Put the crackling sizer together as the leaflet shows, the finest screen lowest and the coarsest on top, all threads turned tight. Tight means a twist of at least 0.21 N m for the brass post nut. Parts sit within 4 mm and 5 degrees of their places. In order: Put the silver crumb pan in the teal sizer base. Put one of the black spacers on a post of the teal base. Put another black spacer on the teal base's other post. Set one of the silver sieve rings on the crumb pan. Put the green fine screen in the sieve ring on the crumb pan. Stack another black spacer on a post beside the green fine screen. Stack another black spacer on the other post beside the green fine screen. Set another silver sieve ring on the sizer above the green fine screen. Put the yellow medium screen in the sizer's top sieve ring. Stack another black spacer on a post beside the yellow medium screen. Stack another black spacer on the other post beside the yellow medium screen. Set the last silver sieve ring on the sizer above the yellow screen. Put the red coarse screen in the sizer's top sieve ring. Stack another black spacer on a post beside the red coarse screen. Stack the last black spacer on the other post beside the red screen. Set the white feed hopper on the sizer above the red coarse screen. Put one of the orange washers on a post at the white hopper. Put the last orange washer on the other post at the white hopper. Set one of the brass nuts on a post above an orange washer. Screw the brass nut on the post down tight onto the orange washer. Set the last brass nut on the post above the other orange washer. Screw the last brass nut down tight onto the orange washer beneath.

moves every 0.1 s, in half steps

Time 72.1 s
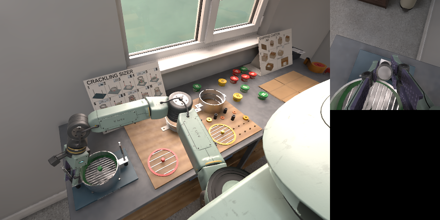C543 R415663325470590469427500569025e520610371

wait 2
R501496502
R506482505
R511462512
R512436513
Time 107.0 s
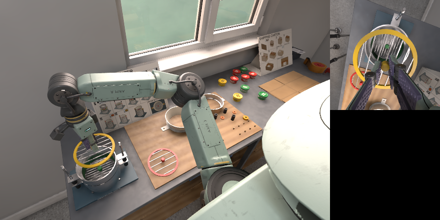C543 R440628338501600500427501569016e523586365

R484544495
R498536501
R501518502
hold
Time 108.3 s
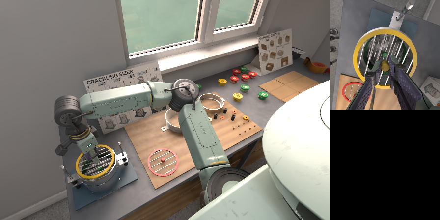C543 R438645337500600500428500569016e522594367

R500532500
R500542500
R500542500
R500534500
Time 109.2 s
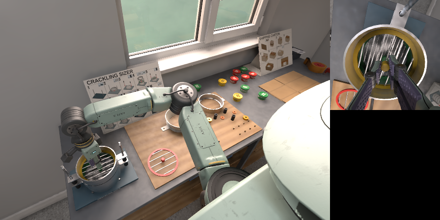C543 R438655337500600500428500569016e522598369

hold
hold
hold
hold
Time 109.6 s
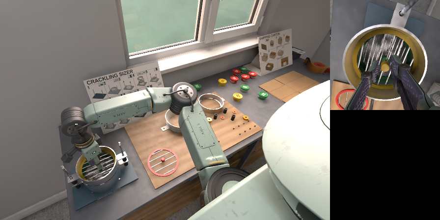C543 R438655337500600500428500569027e522598369

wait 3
R500490500
R500470500
R511448504
R529432508
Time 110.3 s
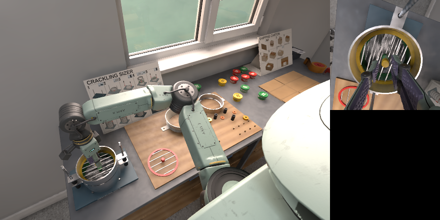C543 R438649337500600500428500569027e523595368

R548422517500498500500
R560412523
R573418528500496500500
R587436533
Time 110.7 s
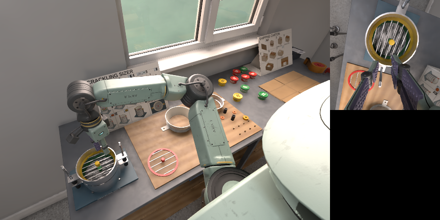C543 R450632342499600501426499568027e535589368

R599462536499496498500
R607486540499496498500
R611506542499496498500
R610518543
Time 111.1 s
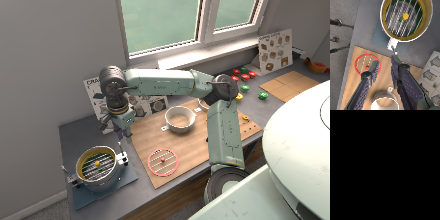C543 R472627350499600500425499566027e557591369

R607528540500496497500e614526485
R606536538e616516471
R604540539499496498500e618506457
R607542540e616510448
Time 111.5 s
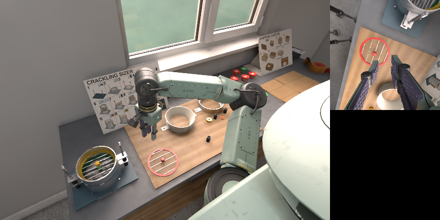C543 R494634358499600501423499564027e582595364

R607540540499496498500e609522446
R606540538e602516436
R603540538e593518433
R603540538500496497500e586512428
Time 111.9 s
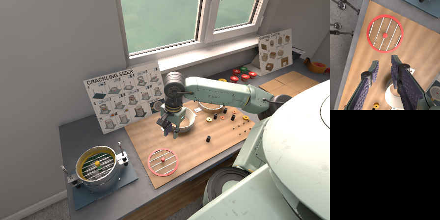C543 R516643366499600500422499562027e604599351

R604540539e578510424
R603538538502496499500e566518428
R604540539
R604540539500496500500
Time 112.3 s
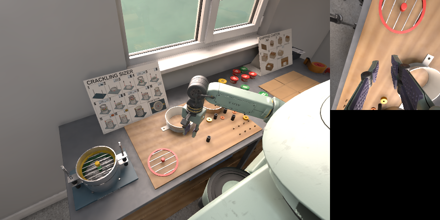C543 R535650373500600500420500560027e619604336

R602538539
R600538537500498497500
R586532531500498497500
R562524523
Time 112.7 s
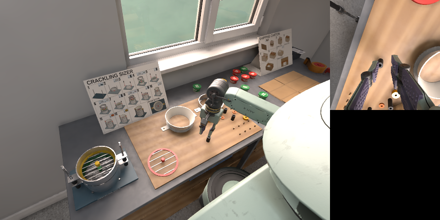C543 R559659382500600499419500558027e627613325

R535512514502498499500
R515506506
hold
hold
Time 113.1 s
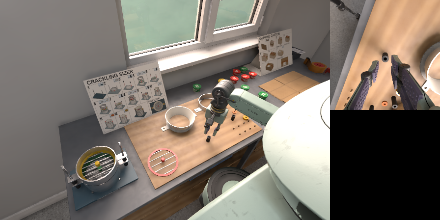C543 R563661383500600500418500558027e628615322

hold
hold
R500514500
R500528500
R500540500
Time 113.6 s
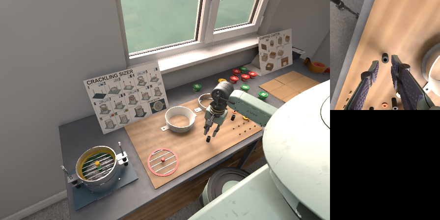C543 R563663383500600500418500558027e628616322

R500542500500502500500
R500540500
R500532500
R500518500
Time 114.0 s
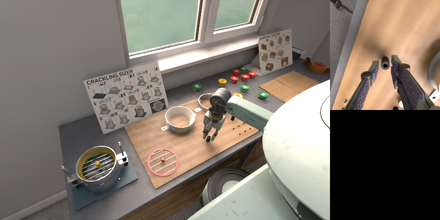C543 R563671383500600500419500558027e629620322

hold
hold
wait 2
R500500500500500500486
hold
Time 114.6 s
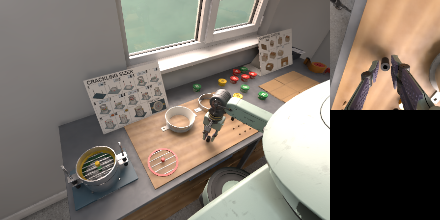C543 R563672383500600500419500558026e629620322

hold
hold
R500500500500500500493
hold
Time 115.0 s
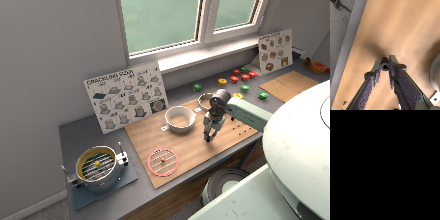C543 R563672383500600500419500558017e629620322

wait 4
R500498500
R498482501
R496468498
R481464492
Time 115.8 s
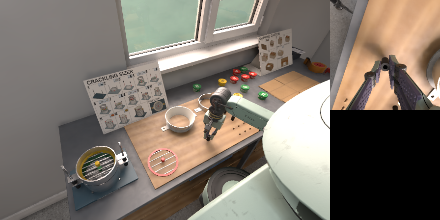C543 R563669383500600500419500558017e629618322

R460468483500498500500
R434466475
R412460466498498501500
R404456462498498501500
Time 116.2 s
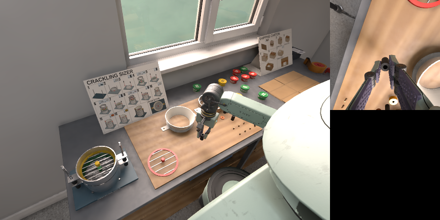C543 R550661378500600500418500557017e625613329

R401454461
R398454461498496501500
R397454459
R399454458
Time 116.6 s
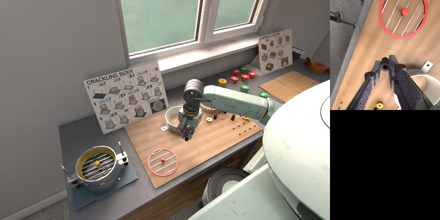C543 R532653371500600500417500556017e614604342

R400454460500498500500
R401454461
R398454461500496503500
R401456461
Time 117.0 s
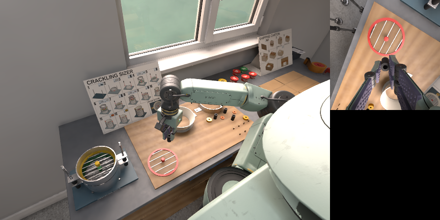C543 R508642362501600500416501554017e597593354

R401454461
R401454461500498500500e400466540
R398454461e391480541
R398456461498496501500e388484534
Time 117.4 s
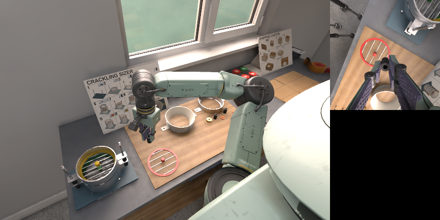C543 R488632353501600500415501553017e576586362

R398456461e383494530
R400458460501498502500e384490519
R396464458501498502500
R395472456501498502500e383488500
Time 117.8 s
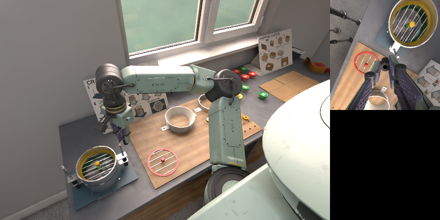C543 R466623345501600500414501551017e551582366

R396480458501498502500e380506500
R393490460501496502500
R392496459
R390496457500498503500
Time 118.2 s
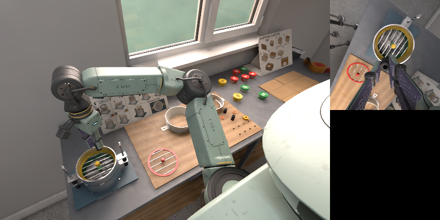C543 R447621337501600500413501550017e526582363

R390496457500498503500
R394496459
R402498463501498502500
R424498472
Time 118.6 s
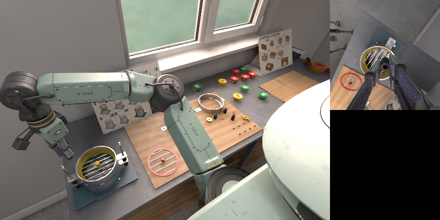C543 R422620327501600500413501549017e504582354

R446500481
R475500494
R492500499501498502500
hold
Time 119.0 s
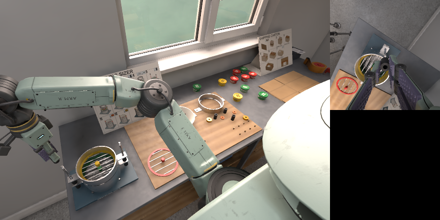C543 R415619324501600500412500548017e498582350

hold
R501518502
R501534502
R501540502
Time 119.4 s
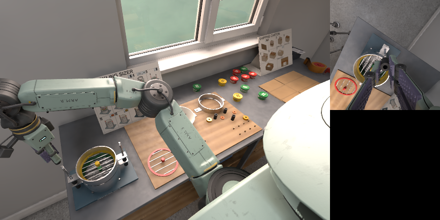C543 R415623324500600500412500548017e498584351

R500534500
R500528500
R500526500
R500530500
